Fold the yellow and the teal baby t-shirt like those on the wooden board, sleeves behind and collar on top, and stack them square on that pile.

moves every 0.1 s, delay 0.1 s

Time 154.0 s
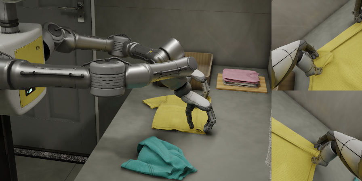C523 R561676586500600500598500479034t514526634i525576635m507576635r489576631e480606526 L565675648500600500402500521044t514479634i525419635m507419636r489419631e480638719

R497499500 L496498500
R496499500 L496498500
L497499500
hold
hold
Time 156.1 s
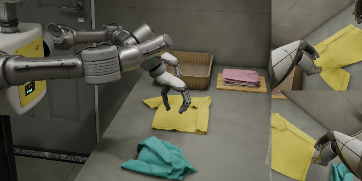C523 R537660591501600500598499479032t515527634i525575635m507574635r489575631e477592517 L535658651501600500400501509034t514474634i525424635m507424635r489424631e470627732

R479505504 L473505501500497501500
R482505503 L478505501500497500500
R487505502 L483505501
R490504501 L487504500501499501500
R494502501 L493502499
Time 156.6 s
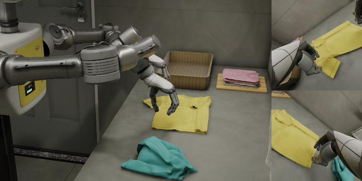C523 R527663594500600500598500479032t515527634i525575635m507575635r489575631e477592517 L522661652501600500400501504034t514474634i525424635m507424635r489424631e465628736

hold
hold
hold
R498500499 L498500498500499499500
R497501500 L497502497500498499500
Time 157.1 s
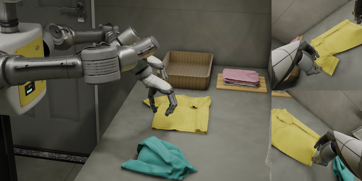C523 R526663594500600500598500479032t515527634i525575635m507575635r489575631e477592517 L521662652500600500400500503034t514474634i525424635m507424635r489424631e466629736

R496503500 L495505495500496500500e505519491
R495505500500500499500 L494506494500495500500e506537484
R494507500 L494508492500495499500e505556475
R494509501500500499500 L493510493500494499500e501564469
R494509501 L493511495501493499500e500547474
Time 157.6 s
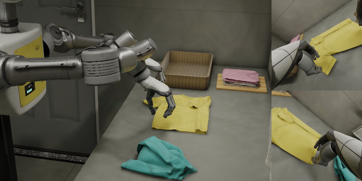C523 R524666594501600500598499479032t515527634i525575635m507575635r489575631e477594518 L518666649501600500400501495034t514474634i525424635m507424635r489424631e467650726

R495509500500500499500 L493511495501493499500
R496510500 L495511496501493499500
R497511500 L497511497501493499500
R498511500 L498512498500495499500
R499511499500500499500 L499512499500497500500
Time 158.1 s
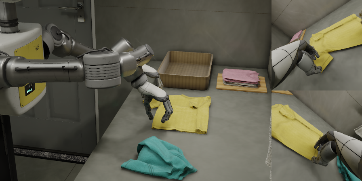C523 R522672595502600500598498479032t515527634i525575635m507575635r489575631e478597518 L516671648503600500401503483034t514474634i525424635m507424635r489424631e467658721

R499510499 L499511500500498500500
R499509499 L499509499
R499507499 L499507499500499500500
R499505500 L499505499
hold
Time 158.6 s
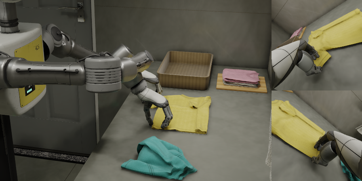C523 R523677595503600500598497479032t515527634i525575635m507574635r489575631e478600519 L516677648503600500402503480034t514474634i525424635m507424635r489424631e465661721

hold
R499501499
hold
Rt500501500i500499500m500499500r500498500 Lt500498500i500501500m500502500r500501500
R500501499t501504500i500496500m500495500r500495500 L500501500t501495500i500504500m500505500r500505500
R501501499 L501501500
R501501499i500496500m500496500r500495500 L502501500i500504500m500505500r500505500
R501501499t500503500i500496500m500496500r500495500 L502501500t501495500i500504500m500505500r500505500
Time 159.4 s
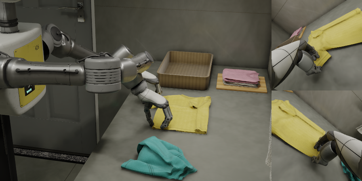C523 R523678595503600500598497479025t515530634i525572635m507570635r489571631e478600519 L517678648503600500402503479028t515472634i525428635m507429635r489428631e465661721

R501501499t500503500i500496500m500496500r500495500 L502501500t501495500i500504500m500505500r500505500
R501501498t501503500i500496500m500496500r500495500 L502501500t501495500i500504500m500505500r500505500
R502501498t501504500i500496500m500496500r500495500 L502501501t501494500i500504500m500505500r500505500
Ri500496500m500496500r500495500 Lt501494500i500504500m500505500r500505500
R501501499t501504500i500496500m500496500r500495500 L501501500t501494500i500504500m500505500r500505500
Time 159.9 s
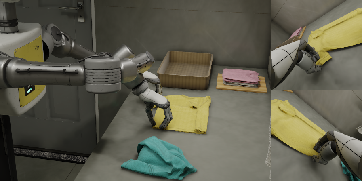C523 R524677594503600500598497479018t516532634i525566635m507565635r489564631e478600519 L518678648503600500402502479018t515468635i525433635m507435635r489435631e465661721

R501501499t501504500i500496500m500496500r500495500 L502501500t501493499i500504500m500505500r500505500
R502501499t501504500i500496500m500496500r500495500 L502501500t501492499i500504500m500505500r500505500
Rt501504500i500496500m500496500r500495500 L502501500t501493499i500504500m500505500r500505500
R501501499t501504500i500496500m500496500r500495500 Lt501495500i500504500m500505500r500505500
R501501499t501504500i500496500m500496500r500495500 L501500500t501495500i500504500m500505500r500505500
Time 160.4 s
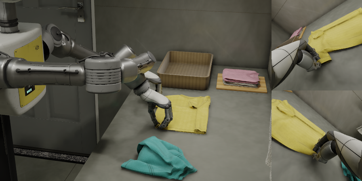C523 R525677594503600500598497479007t516537634i525560635m507559635r489556631e478600519 L519678648503600500402503479003t517460634i524440635m507443635r489443631e465661721

Rt501505500i500496500m500496500 Lt501494500i500504500m500505500r500505500
Rt501505500i500495500m500496500 Lt501496499i500505500
Rt501506500i500495500m500496501 Lt501497499i500505500m500501499
Rt501503499m500497500 Lt501495499i500505499m500503499
Rt502516495i498492497m499495498 Lt502481494i498507497m499506497
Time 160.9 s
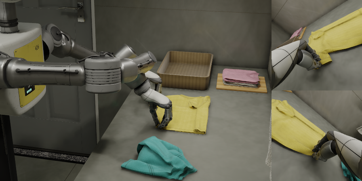C523 R526677594503600500598497479000t516539636i525555636m507555636r489551631e478600519 L520677649503600500402503479000t517461636i525445636m507446636r489449631e465661721

Rt504530488i496486494m499492495 Lt504470488i497512494m499509495
Rt505539482i495482491m499489494 Lt505460482i496517491m498512494
Rt505538483 Lt505461482
Rt505538483 Lt505461482i496517491
Rt505536483 Lt505464482
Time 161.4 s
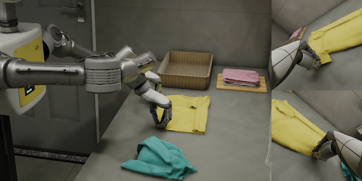C523 R526677594503600500598497479000t517540635i525553636m507554635r489551631e478600519 L520677648503600500402503479000t517458635i523443636m502448635r489450631e465661721

Rt505536483 Lt505464483
Rt505536483i494482492 Lt505465483
Rt505536483 Lt504465483
Rt505536483 Lt504465483
Rt505536483i495482491 Lt504465483
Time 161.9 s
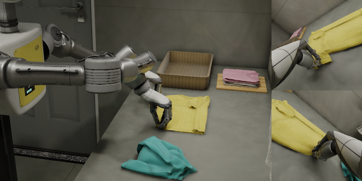C523 R526677594503600500598497479000t517541635i525553635m507554635r489551631e478600519 L520677649503600500402503479000t517457635i526443636m502448635r489451631e465661721

R499501499t505536483 L499500500t504465483
R499500499t505536483 L499497500t504465483
R500498499500500501500t505536483 L500494500500502500500t504465483
R500497499t505536483 L501489500500503501500t504465483
R499495499t505536483 L502486501500504501500t504465483
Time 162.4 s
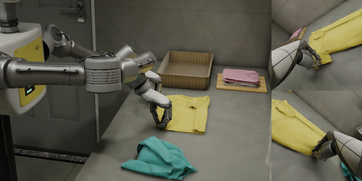C523 R526677594502600500598498479000t517542635i526554636m507554635r489551631e478600519 L520677649503600500402503480000t517457635i526443636m502448635r489451631e466660721

R499493499t505535483 L502484501500504501500t504465483
R500493499500500501500t504535483 L503484501500504500500t504465483
R500494499t504535483 L505485500500504500500t504465483
R500494499t504535483 L506486500500505501500t504465483e506486504
R500494499t504535483 L505486500500505501500t504465483e505481507
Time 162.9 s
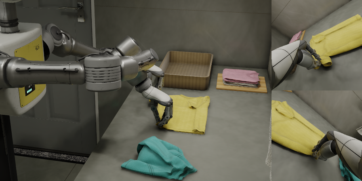C523 R526674594501600500598499479000t517542635i526554636m507554635r489551631e478598518 L522669649501600500401501489000t517457635i526443636m502448635r489451631e469654723

R500495499501500502500t504535483 L506486501500505501500t504465483e505480507
R500496499501500503500t504535483 L507488500500506502500t504465483e505480507
R501497498501500503500t504535483 L509488500500507503500t504465483e505481505
R502496498501500503500t504535483 L510487500500507503500t504465483e505485502
R502497498501500503500t504535483 L511488500500507503500t504465483
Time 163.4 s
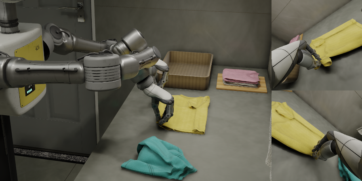C523 R527672594497600501598503479000t517542635i526554636m507554635r489551631e477598518 L527662650497600500400497500000t517456635i526443636m502448635r489451631e471643726

R501497499501500504500t504535483 L512489500500507504500t504465483
R502497499501500504500t504535483 L513489499500507503500t504465483
R502497499501500503500t504535483 L514491499500507503500t504465483
R502498499501500503500t504535483 L514492499500507503500t504465483
R502498498501500503500t504535483 L514494498500507503500t504465483
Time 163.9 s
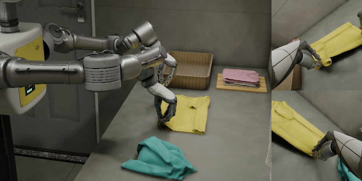C523 R528671593491600502597510479000t517542635i526554636m507554635r489551631e477598517 L533658650491600502401490512000t517456635i526443636m502448635r489451631e474639725

R502498498501500503500t504535483 L513496497500507503500t504465483
R502499498501500504500t504535483 L513498496501507503500t504465483
R502499499501500504500t504535483 L513499496501507504500t504465483
R503499499501500504500t504535483 L513500496501507504500t504465483
R503500499501500504500t504535483 L513500496501507503500t504466483
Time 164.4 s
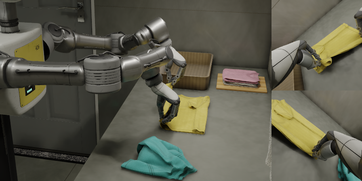C523 R529671593484599504596517479000t517542635i526554636m507554635r489551631e478599517 L541656649484599504405483525000t517456635i526443636m502448635r489451631e479636721

R503500499501500504500t504535483 L514501496501507503500t504466483
R503500498501500503500t504535483 L513502496501507503500t504466483
R502500498501500503500t504535483 L512503496501506503500t504466483
R501500499500500502500t504535483 L509502498501505502500t504466483
R500500499500500502500t504535483 L506501498501504501500t504466483
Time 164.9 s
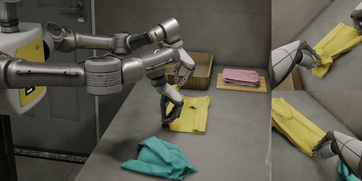C523 R531671593477597506595524480000t517542635i526554636m507554635r489551631e478601518 L548658647478597509410476536000t517456635i526443636m502448635r489451631e484635716

R500499499t504535483 L503501499t504466483
Rt504535483 L501500499t504466483
Rt504535483 Lt504466483
Rt504535483 L499499499500500500500t504466483
Rt504535483 Lt504466483
Rt504535483 L500499499t504466483
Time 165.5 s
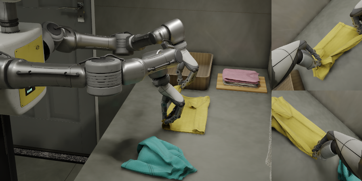C523 R532671592475597506595526480000t517542635i526554636m507554635r489551631e478601519 L550659647477597510412475539000t517456635i526443636m502448635r489451631e485635714

R500500499500500501500t504535483 L501500499501501501500t504466483
Rt504535483 L504501498501502501500t504466483
R501500499501500502500t504535483 L506503498501503502500t504466483
R502501499501500503500t504535483 L508504498501503502500t504466483
R502501499501500503500t504535483 L508505497502504502500t504466483
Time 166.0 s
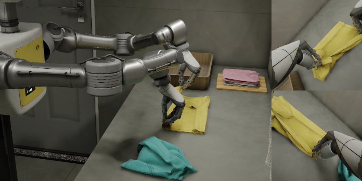C523 R532672592473596506594528480000t517542635i526554636m507554635r489551631e478602519 L552660646475596512413472541000t517456635i526443636m502448635r489451631e487634712

R502501499501500503500t504535483 L508507496502504503500t504466483
R502501498501500503500t504535483 L508507497502504503500t504466483
R502502498501500503500t504535483 L507508498501504502500t504466483
R501502499500500502500t504535483 L506508498501503502500t504466483
R501503499500500502500t504535483 L505509498501502501500t504466483
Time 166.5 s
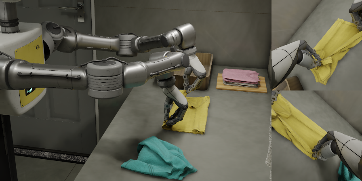C523 R534673592467594507592534480000t517542635i526554636m507554635r489551631e479605521 L557665645470594517419466547000t517456635i526443636m502448635r489451631e490634706

R501503499t504535483 L505509498501502501500t504466483
R500503499501500501500t504535483 L504510498t504466483
R500503499501500501500t504535483 L503508498501501500500t504466483
R500502499500500501500t504535483 L502507499501501500500t504466483
R500501499500500501500t504535483 L501505499t504466483
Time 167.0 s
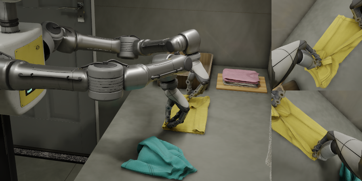C523 R535675592464593508591536481000t517542635i526554636m507554635r489551631e479606521 L560670645469593519420464548000t517456635i526443636m502448635r489451631e491636703

Rt504535483 L500503499t504466483
Rt504535483 L499500499500501500500t504466483
Rt504535483 Lt504466483
Rt504535483 L498498499500500500500t504466483
Rt504535483 Lt504466483
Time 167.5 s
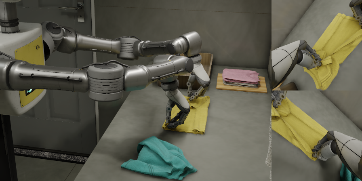C523 R535675592463593508591537481000t517542635i526554636m507554635r489551631e479607522 L560671644469593520421463549000t517456635i526443636m502448635r489451631e492636703

Rt504535483 L499499500t504466483
Rt504535483 Lt504466483
Rt504534484 Lt504466484i495519491r500498501
R500499499499500496500t502524489i497489495m499497497r500506501 L499499499498500497500t502477489i497511494m504503497r500492501
R501499499499500493500t500503497i499506500m500510500r500514501 L499499500497500494500t499499497i499492500m503491500r500480503
R501498499499500492500t498487500i500517500m500513500r500517500 L499498501496500493500t497515499i500485500m502483500r500476502
